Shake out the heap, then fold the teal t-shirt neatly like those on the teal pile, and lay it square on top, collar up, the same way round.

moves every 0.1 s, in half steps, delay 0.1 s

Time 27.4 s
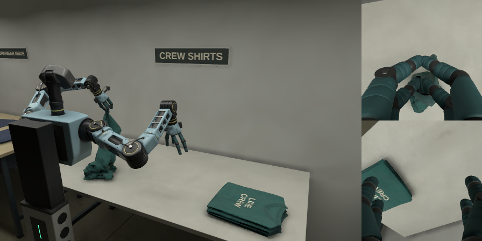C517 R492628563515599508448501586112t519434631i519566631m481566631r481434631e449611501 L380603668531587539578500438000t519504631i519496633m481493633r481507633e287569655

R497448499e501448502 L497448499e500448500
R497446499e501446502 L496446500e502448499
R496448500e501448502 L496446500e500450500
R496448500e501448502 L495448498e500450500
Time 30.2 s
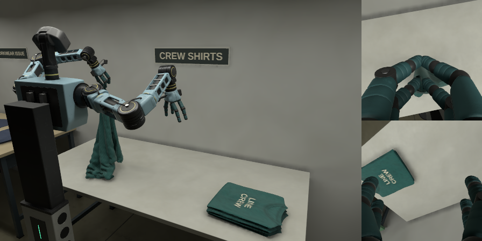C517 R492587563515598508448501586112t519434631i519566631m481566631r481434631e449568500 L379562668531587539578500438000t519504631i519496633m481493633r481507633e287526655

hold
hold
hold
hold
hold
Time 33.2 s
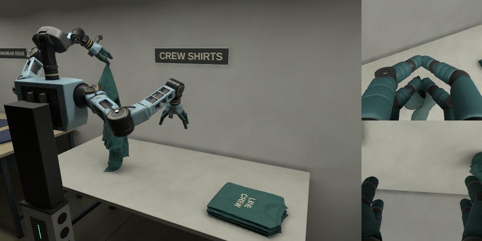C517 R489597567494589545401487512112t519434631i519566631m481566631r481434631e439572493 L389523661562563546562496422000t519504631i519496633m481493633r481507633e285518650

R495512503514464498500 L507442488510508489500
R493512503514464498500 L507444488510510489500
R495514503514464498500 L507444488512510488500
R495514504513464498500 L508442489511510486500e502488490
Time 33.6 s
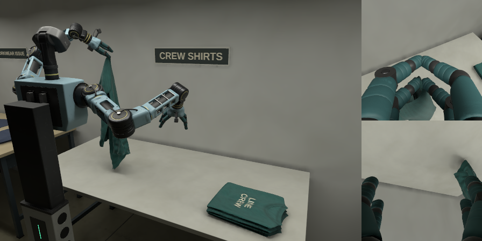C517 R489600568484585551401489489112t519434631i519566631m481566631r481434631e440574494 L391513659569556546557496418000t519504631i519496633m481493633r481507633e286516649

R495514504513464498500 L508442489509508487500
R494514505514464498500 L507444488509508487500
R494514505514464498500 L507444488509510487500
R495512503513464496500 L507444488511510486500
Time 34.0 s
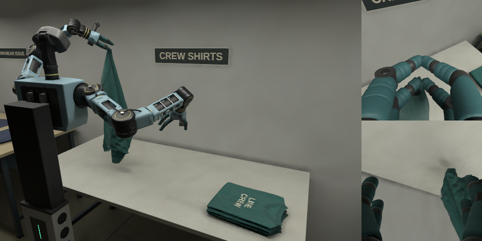C517 R488603569473581553406491466112t519434631i519566631m481566631r481434631e442575496 L394503657575548545553497415000t519504631i519496633m481493633r481506633e287514647

R495512503512464497500e517504516 L507442488509510487500
R495512504513464498500 L507444488509510487500
R495512504513466498500 L508448489508508489500
R495512504513470498500 L506454490508508489500
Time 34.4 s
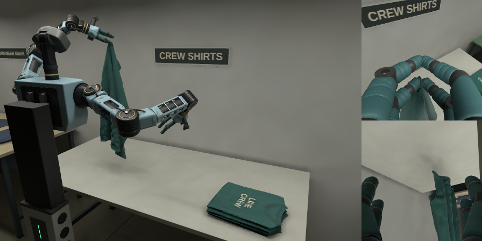C517 R488605570464577552415495448112t519434631i519566631m481566631r481434631e445575499 L396495655580541543548498412000t519504631i519496633m481493633r481506633e288513646

R495508503510478497500 L505464491507506492500
R494504501505484497500 L501472493505504493500
L497482495
R495500498502496499500
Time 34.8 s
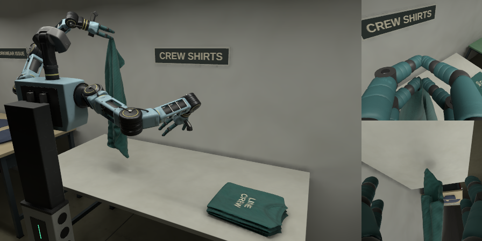C517 R487607571456574550424500435112t519434631i519566631m481566631r481434631e447574501 L398488654584535541544500410000t519504631i519496633m481493633r481506633e290512645

R497500499
hold
hold
hold
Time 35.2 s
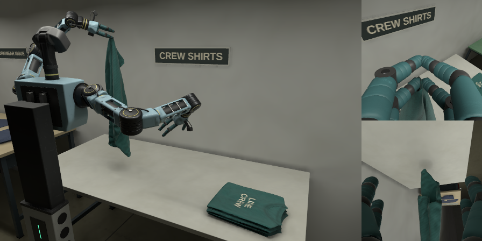C517 R487607571456574550425500434112t519434631i519566631m481566631r481434631e448574501 L398487654584534541544500410000t519504631i519496633m481493633r481506633e290512645

hold
L494498496
L492498497
hold
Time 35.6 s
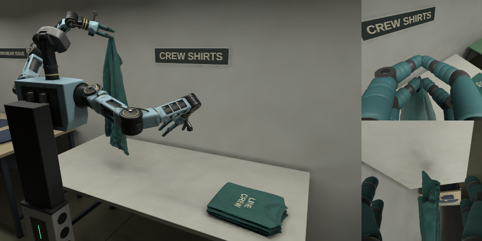C517 R487607571456574550425500434112t519434631i519566631m481566631r481434631e448574501 L398487654584535541544500410000t519504631i519496633m481493633r481506633e290512645

hold
hold
hold
hold
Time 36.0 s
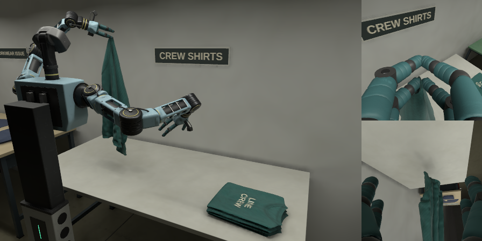C517 R487607571456574550425500434112t519434631i519566631m481566631r481434631e448574501 L397487654584534541544500410000t519504631i519496633m481493633r481506633e290512645

hold
hold
hold
hold
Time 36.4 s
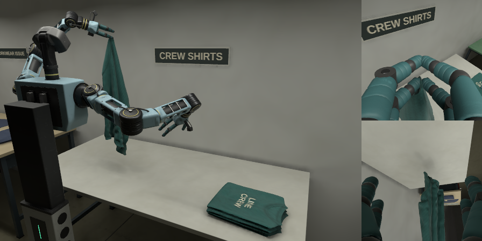C517 R487607571456574550425500434112t519434631i519566631m481566631r481434631e448574501 L397487654584535541544500410000t519504631i519496633m481493633r481506633e290512645

hold
hold
hold
hold
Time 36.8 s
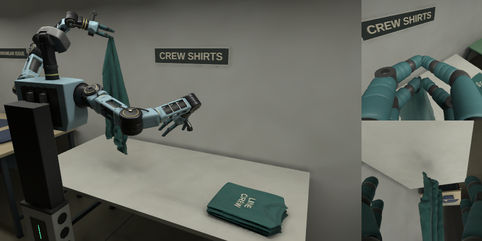C517 R487607571456574550425500434112t519434631i519566631m481566631r481434631e448574501 L397487654584535541544500410000t519504631i519496633m481493633r481506633e290512645

hold
hold
hold
hold
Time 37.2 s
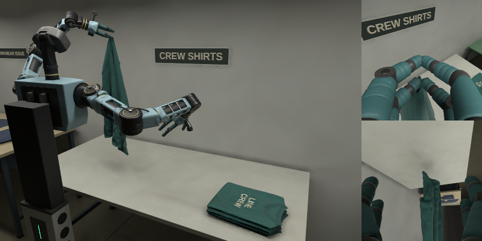C517 R487607571456574550425500434112t519434631i519566631m481566631r481434631e448574501 L397487654584535541544500410000t519504631i519496633m481493633r481506633e290512645

hold
hold
hold
hold
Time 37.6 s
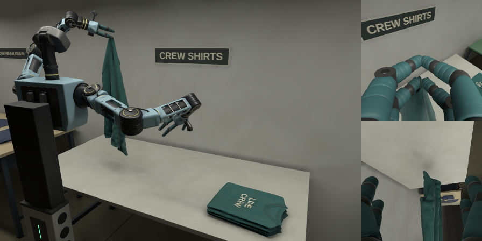C517 R487607571456574550425500434112t519434631i519566631m481566631r481434631e448574501 L397487654584535541544500410000t519504631i519496633m481493633r481506633e290512645

hold
hold
hold
hold
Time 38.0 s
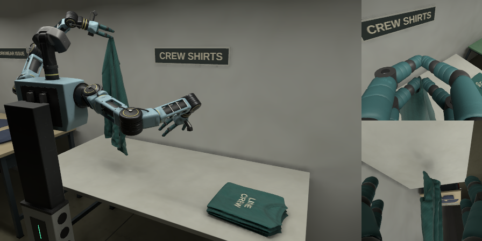C517 R487607571456574550425500434112t519434631i519566631m481566631r481434631e448574501 L397487654584535541544500410000t519504631i519496633m481493633r481506633e290512645

hold
hold
hold
hold
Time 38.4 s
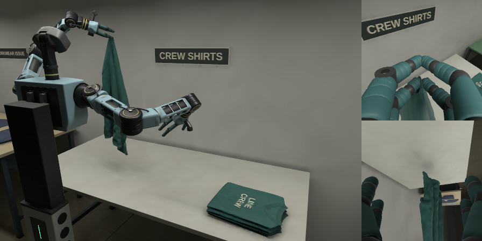C517 R487607571456574550425500434112t519434631i519566631m481566631r481434631e448574501 L397487654584535541544500410000t519504631i519496633m481493633r481506633e290512645

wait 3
L496566497
L496622497
L495620498
L493556499
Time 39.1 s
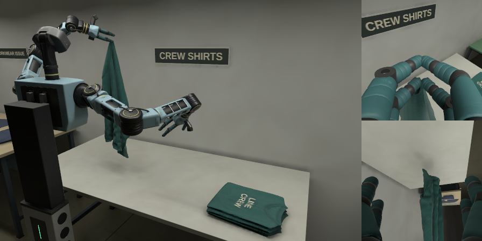C517 R487607571456574551425500434112t519434631i519566631m481566631r481434631e448574501 L398496654584534542545500410000t519504631i519496633m481493633r481506633e287515648

L495452498e513480485
L497380495e536454465
L497384493
L497444493
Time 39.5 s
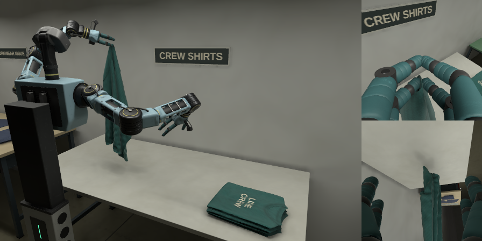C517 R487607571456574550425500434112t519434631i519566631m481566631r481434631e448574501 L397495655584534542544500410000t519504631i519496633m481493633r481506633e287515647

L495546498
L493616503501500497500
L491612504
L494552501
